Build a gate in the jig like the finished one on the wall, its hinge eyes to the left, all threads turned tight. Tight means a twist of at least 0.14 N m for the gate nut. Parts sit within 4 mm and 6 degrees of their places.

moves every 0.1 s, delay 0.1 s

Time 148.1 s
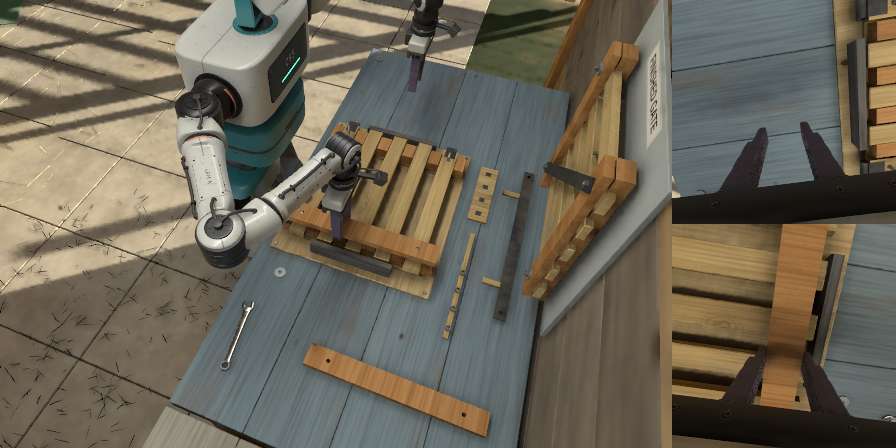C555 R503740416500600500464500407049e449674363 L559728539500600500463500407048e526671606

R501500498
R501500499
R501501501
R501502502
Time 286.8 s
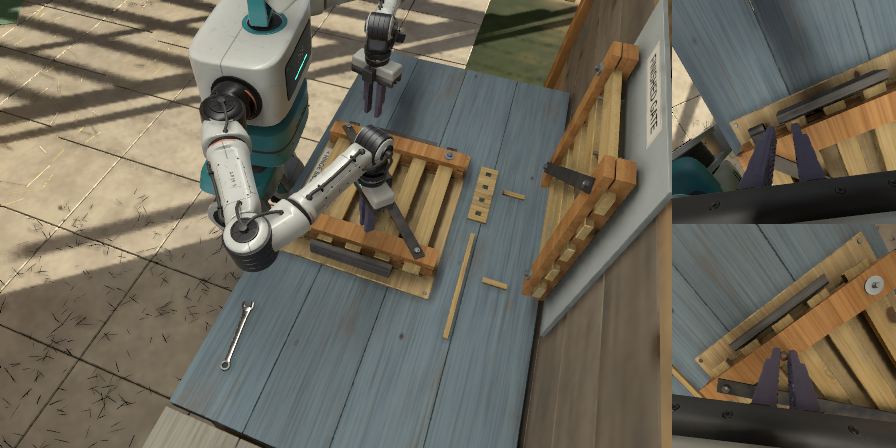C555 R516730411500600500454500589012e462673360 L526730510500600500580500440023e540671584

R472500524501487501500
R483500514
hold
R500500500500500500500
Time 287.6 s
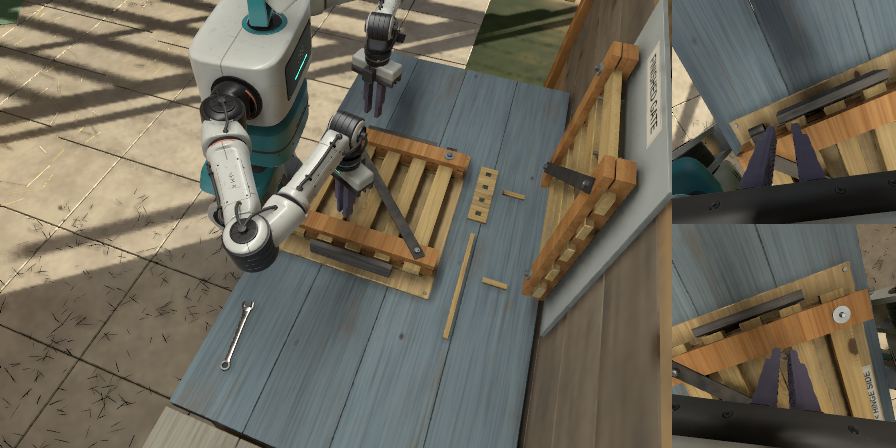C555 R505730421500600500435500576012e462673360 L526730510500600500580500440023e540671584

B475501475
L498499500 B462501461
R497499499 B458501457
R499500499 B465501464
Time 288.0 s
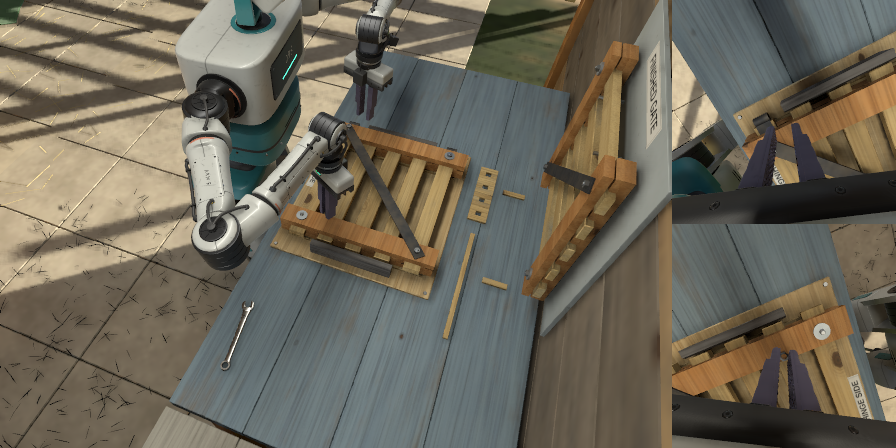C555 R490730419499600500440500580012e444673362 L518730507500600500576500435023e536671580

B479501479
hold
R503501500
R502500500
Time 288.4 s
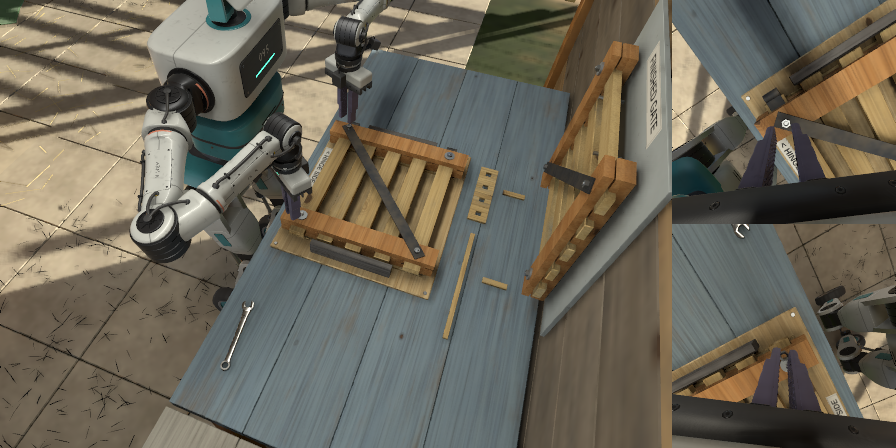C555 R474730419500600500446500584012e423673365 L508730504500600500571499429023e532671575

hold
hold
hold
hold
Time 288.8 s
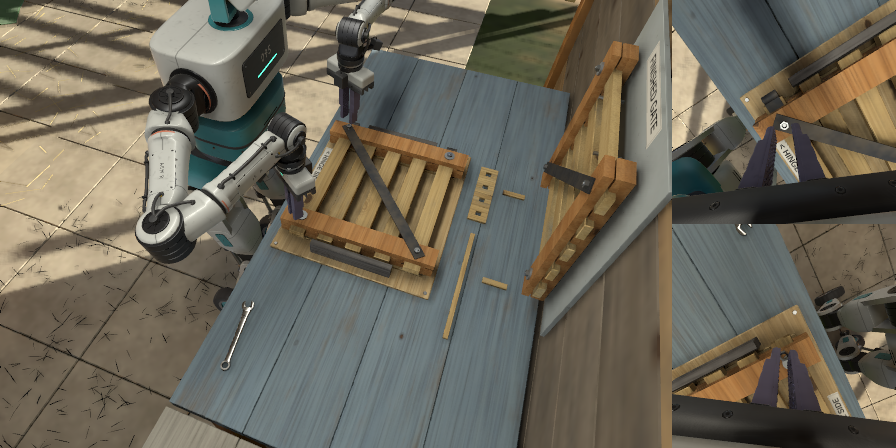C555 R475730419500600500446500584012e424673365 L509730504500600500571500430023e532671575

R504504509 L500508500
R508509518 L501516500
R507512516 L501518500500499500500
R504511509 L500514500
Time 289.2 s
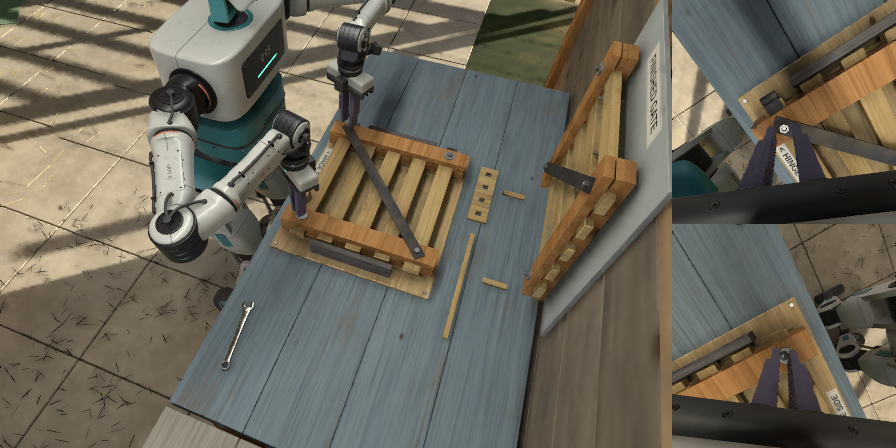C555 R477733423499600500446500584012e429675366 L509735504500600500571500430023e532673576

R502506504 L499507500
R501502501
hold
hold
hold
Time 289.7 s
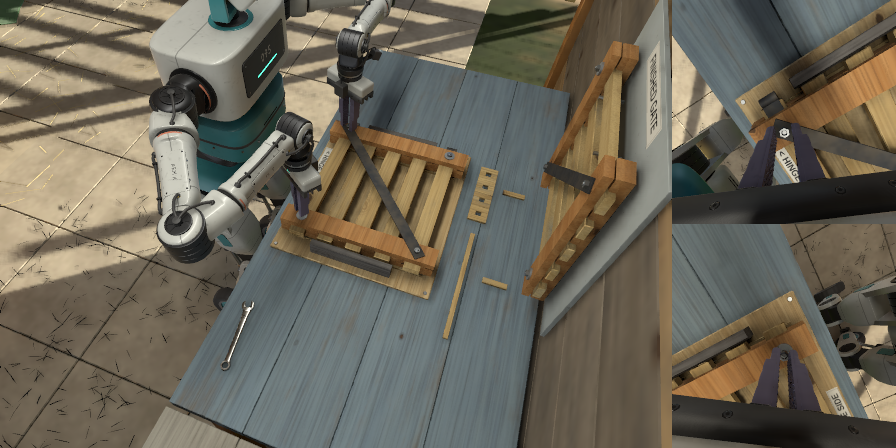C555 R478735425500600500446500584012e432676366 L509737504500600500572500430023e532675576

R499501500
R500502500
R500503500
R500505500
R500505500
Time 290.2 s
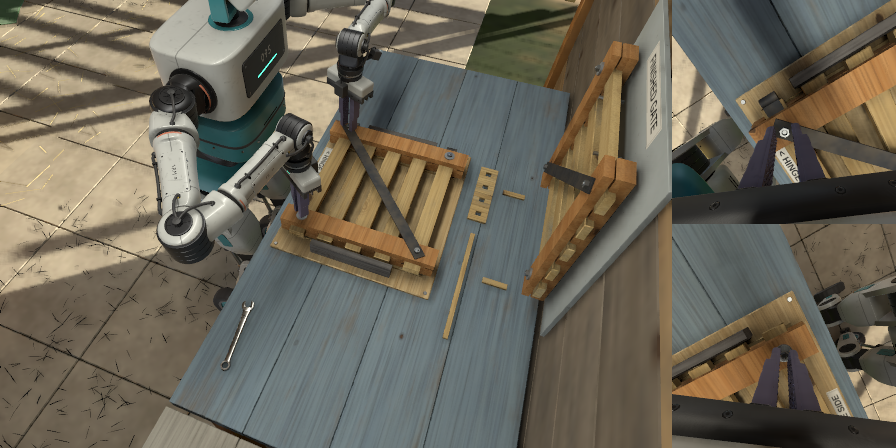C555 R478736425500600500446500584012e432677366 L509737504500600500572500430023e532675576

R500503500
R500500500
hold
hold
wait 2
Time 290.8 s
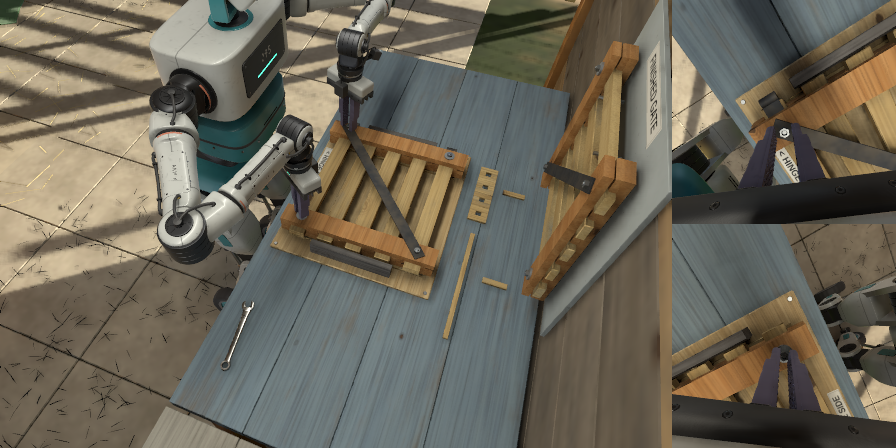C555 R478737425500600500446500584012e432677366 L509737504500600500572500430023e532675576

hold
L500500500500500500477
hold
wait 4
R500500500500504500500 L500500500500504500500
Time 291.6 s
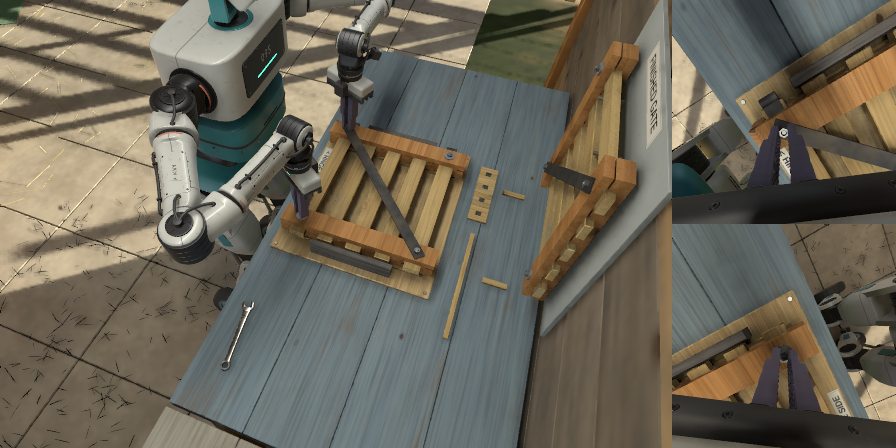C555 R478737425500600500446500584012e432677367 L509737504500600500572500430012e532675576

R500500500500522500500 L500500500500522500500
R500500500500542500500 L500500500500542500500
R500500500500551500500 L500500500500551500500
R500500500500552500500 L500500500500552500500
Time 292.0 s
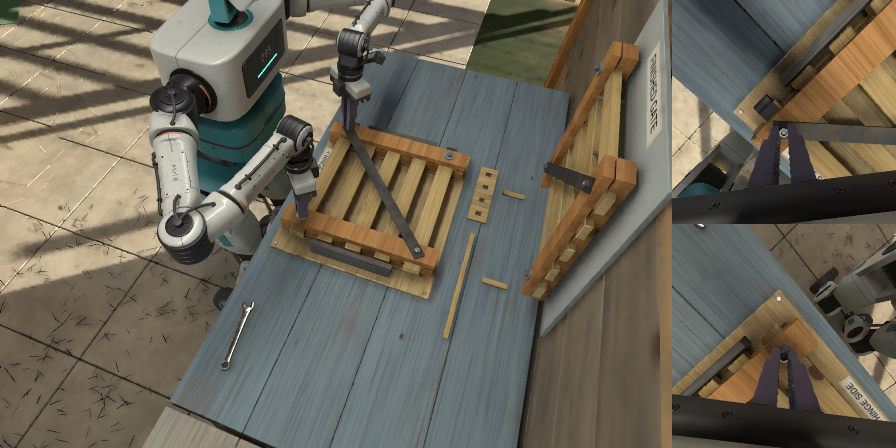C555 R478737425500600500477500597012e432677367 L509737504500600500545500410012e532675576

R500500500500552500500 L500500500500552500500e500498499
R500500500500552500500 L500500500500552500500
R500500500500553500500 L500500500500553500500
R500500500500553500500e499498499 L500500500500553500500
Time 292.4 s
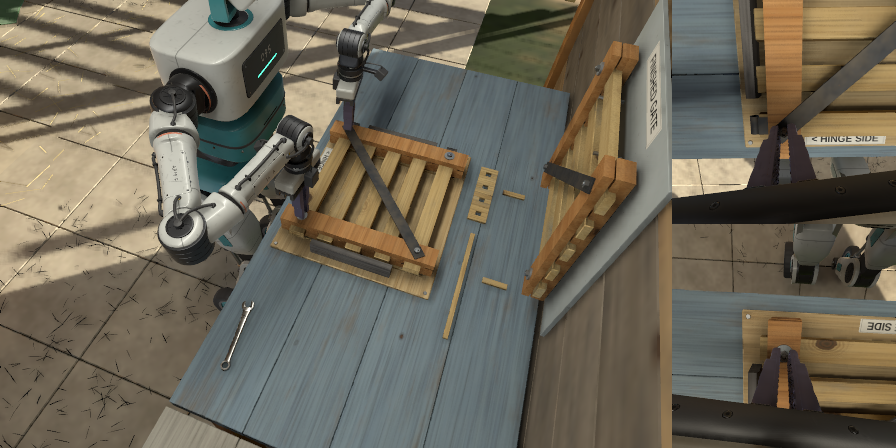C555 R478737425500600500554500584012e432678367 L509737504500600500467500406012e532675576

R500500500500552500500 L499500499500552500500
R500500500500552500500 L499500499500552500500e501497502
R500500500500553500500 L499500500499553500500
R500500500500553500500 L499500500499553500500
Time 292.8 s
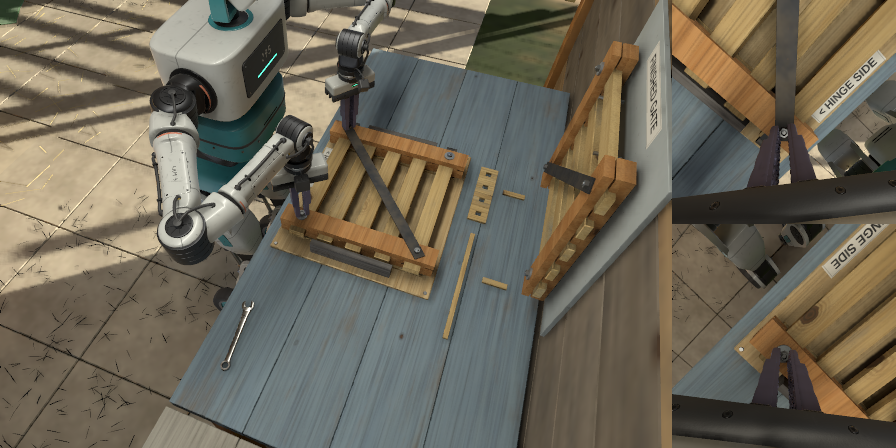C555 R478737425500600500598500519012e432678367 L509738504500600500409501459012e532675575

R500500500500552500500 L499500500500552500500
R500500500500552500500 L500500500500552500500
R500500500500552500500e500498500 L500500500500552501500e500497500
R500500500500552500500 L499500500501552501500
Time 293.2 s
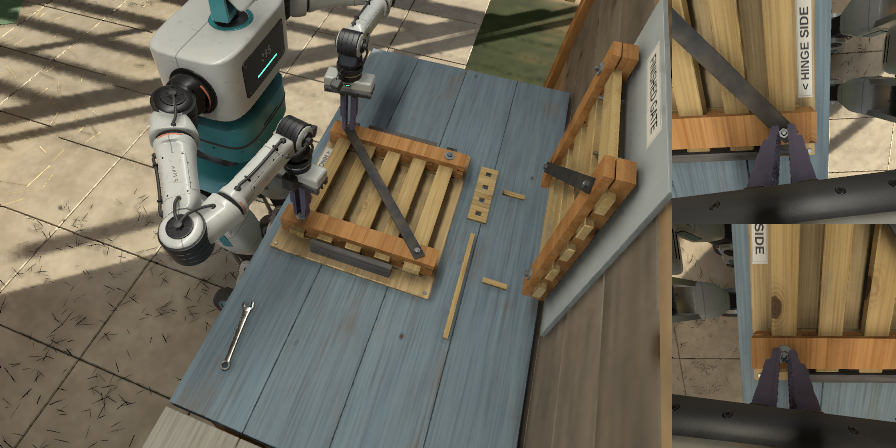C555 R478737425500600500582500443012e432679367 L509738504501600499407501537012e532675576

R500500500500553500500 L499500500500553500500
R500500500500553500500 L499500500500553500500
R500500500500552500500 L499500500500552500500
R500500500500552500500e500498499 L500500500500552500500
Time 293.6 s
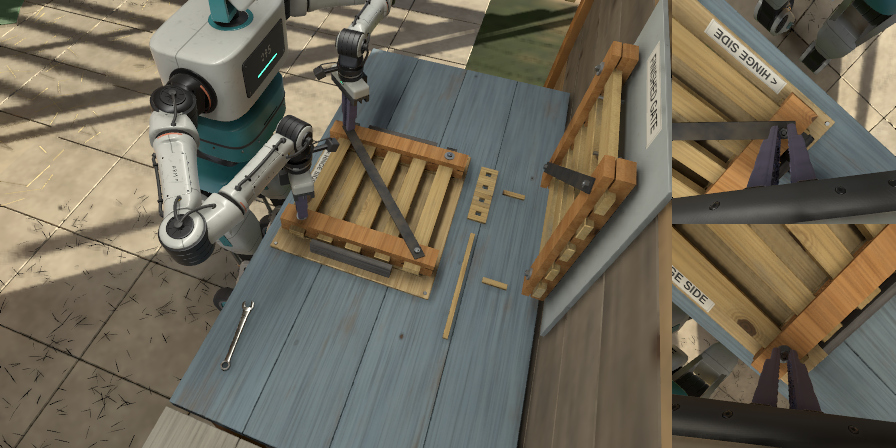C555 R478737425500600500515500401012e432679367 L509738504501600500463501593012e532674576

R500500500500553500500 L500500500500553500500e500496502
R499500500500553500500 L500500500500553500500
R499500500500552500500 L499500500501552500500
R500500500501552500500 L499500500501552500500
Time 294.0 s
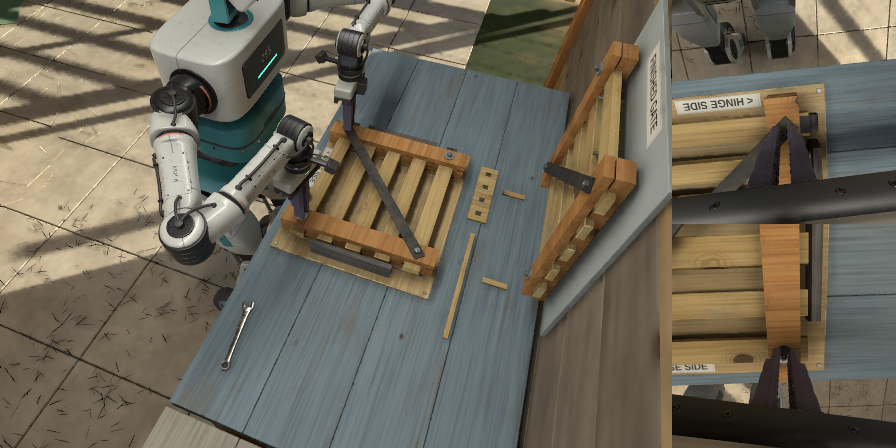C555 R478737425500600499439500421012e432678367 L509738504501600499541500591012e532673576

R500500500501552500500 L500500500500553500500
R500500500500549500500 L500500501500549501500
R500500500500530500500 L500500501500530501500
R500500500500510500500 L500500500500510500500
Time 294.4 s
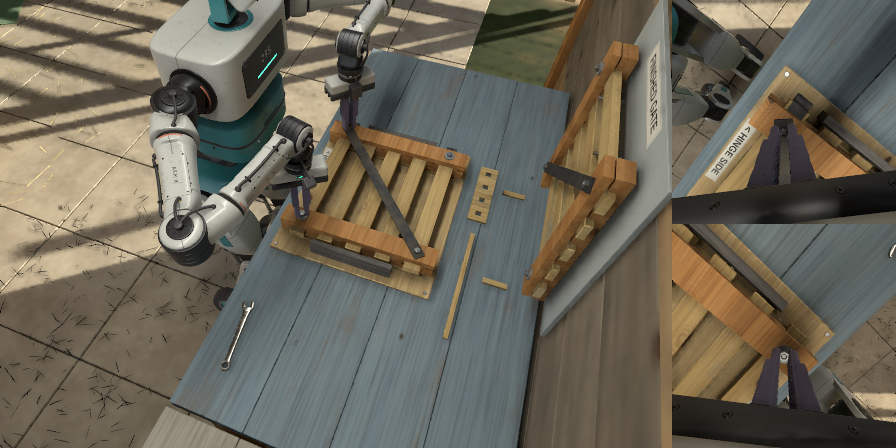C555 R478737425500600500401500486012e432679367 L509738504500600499593500536012e532674576

L499500500
hold
R499500500500500500510 L500500500500500500510
R499500500500500500509 L500500500500500501509
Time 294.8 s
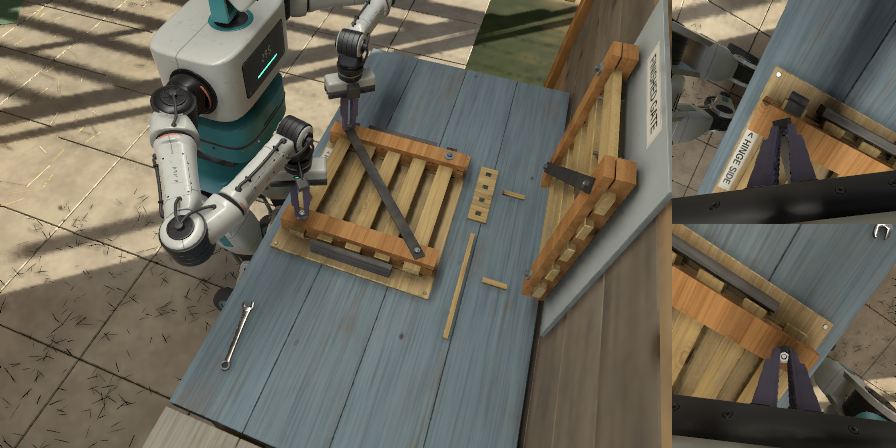C555 R478737425500600500400500495012e432679367 L509738504501600499596500527012e532674576

hold
hold
L500500500
hold
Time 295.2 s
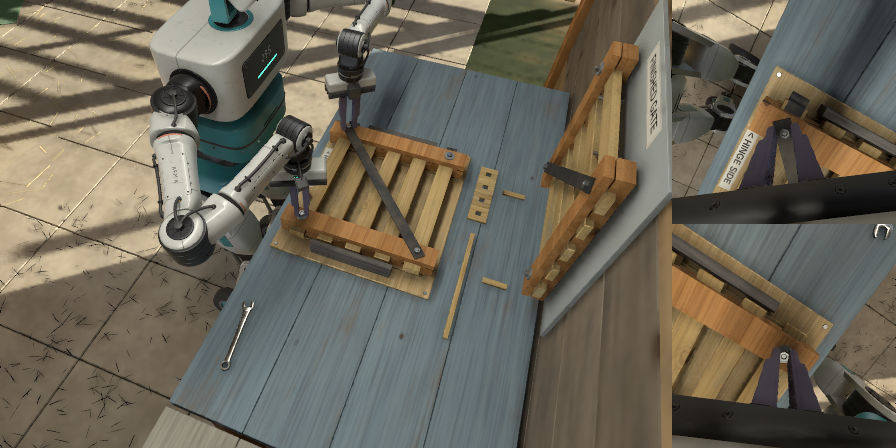C555 R478737425500600500400500495012e432679367 L509738504500600499596500527022e532674576

hold
hold
R501500500500496500500 L500500500500496500500
R501500500500478500500 L500500500500478500500e500497500
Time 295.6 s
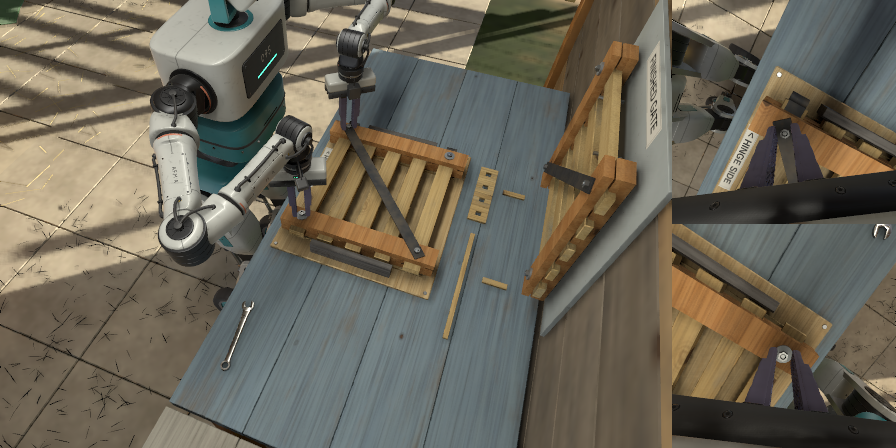C555 R478737425500600500400500495021e432679367 L509738504500600499596500527021e532674576

R500500500500458500500 L500500500500458500500
R500500500500449500500 L500500500500449500500
R500500500500448500500 L500500500501448500500
R500500500500448500500e499497499 L500500500501448500500
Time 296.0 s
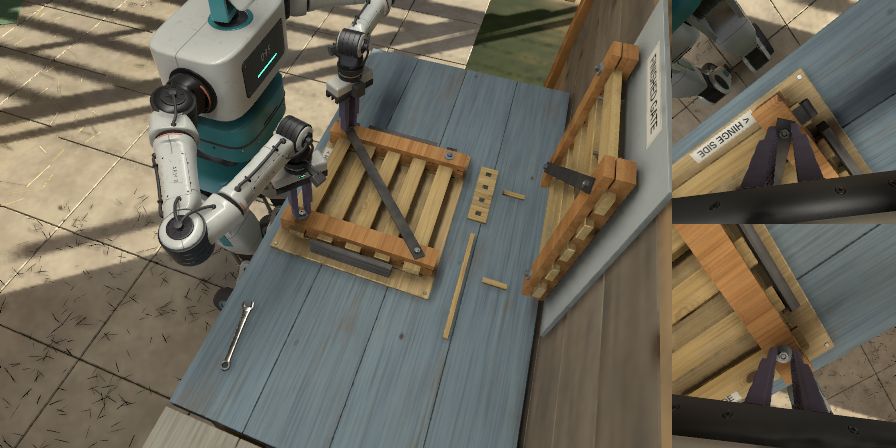C555 R478737425500600500417500445021e432679367 L509738504500600499569501573021e532674576

R500500500500448500500 L500500500500447500500
R500500500500447500500 L500500500499447500500e499498500
R500500500500447500500 L500500500500448500500
R500500499500448500500 L500500500500448500500
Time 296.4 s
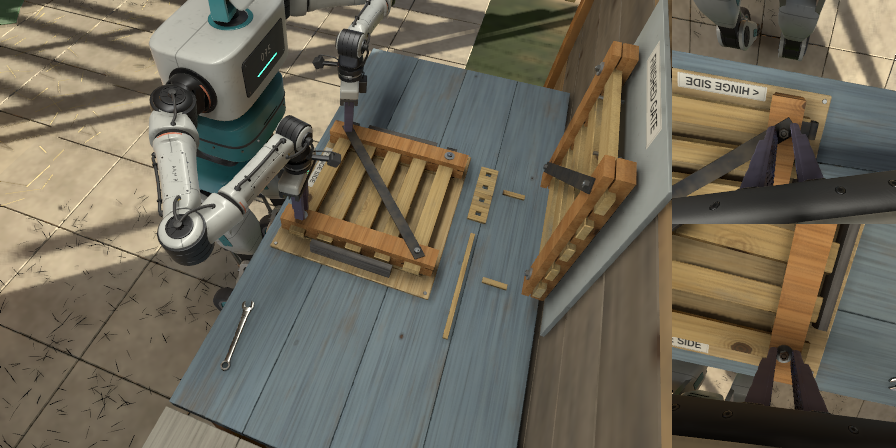C555 R478737425500600500482500402021e432678367 L509738504500600500495500600021e532674576

R500501499500448500500 L500500500500448500500
R500500500500448500500 L500500500500448500500
R500500500499448500500 L500500500500447501500e500498499
R500500500500447500500e502496500 L500500500500447501500
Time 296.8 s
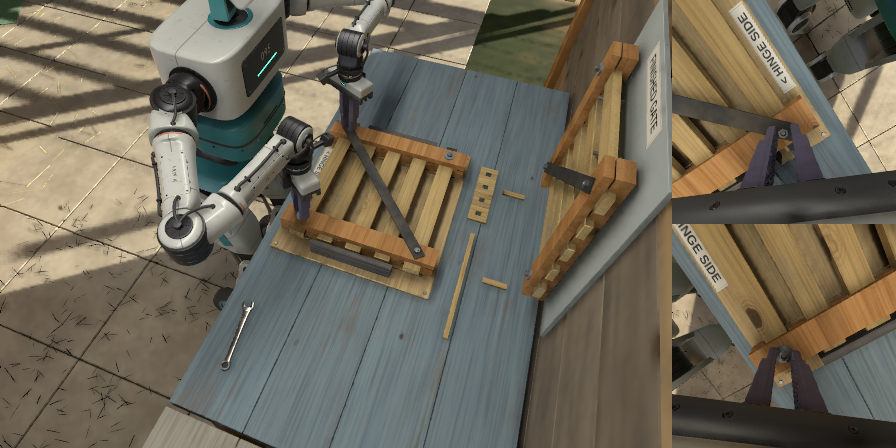C555 R478737425500600500558501419021e431679367 L509738504501600500425501566021e532675576

R500500500500447500500 L500500500500448500500
R500499500500448499500 L500500500500448500500
R500500501500448500500 L500500500500448500500
R500500500500448500500 L500500500500447500500
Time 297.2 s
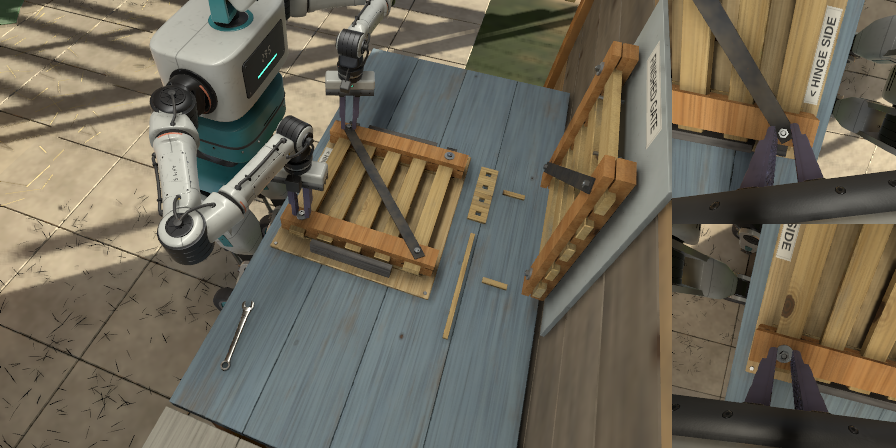C555 R478737425500600500599500486021e432678366 L509738504500600500400500491021e532675576

R500500500500447500500 L500500500500447500500
R500500500500447500500 L499500500500448501500e500498501
R500500500500448500500 L500500500500448501500
R500500500500448500500 L500500500500448500500
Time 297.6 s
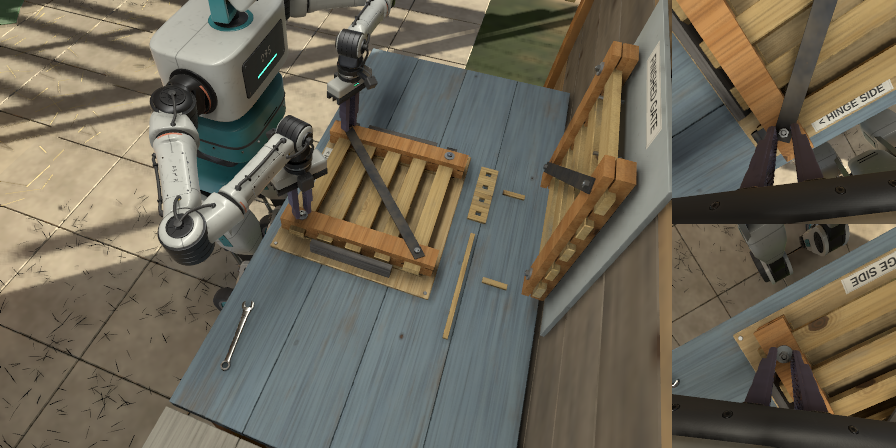C555 R478737425500600500579500562021e432678367 L509738504500600500437500422021e532675576

R500500500500448500500e499497499 L500500500500448500500
R500500500500447500500 L500500500500447500500
R500500500500447500500 L500500500500447500500
R500500500500448500500 L500500500500448500500
